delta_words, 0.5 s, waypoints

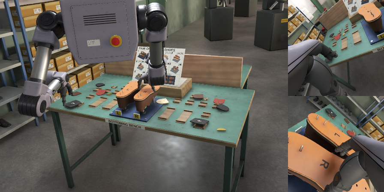R -31 694 1711, 0 100 3, -87 -1 50, 96, tips 15 -11 123, 26 105 125, 5 106 125, -11 40 66, -27 37 60. L -489 617 1453, -1 99 16, -13 16 -98, 96, tips 15 10 124, 25 -100 126, 5 -104 126, -11 -40 66, -27 -37 59. Base. Camera 837, -3 40 92, 100 7 0

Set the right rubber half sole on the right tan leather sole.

R right 7 up 44 away 11t500501500i500500500m500500500r500500499l500500500 L right 0t500500500i500497499m500500500r500500500l500500500
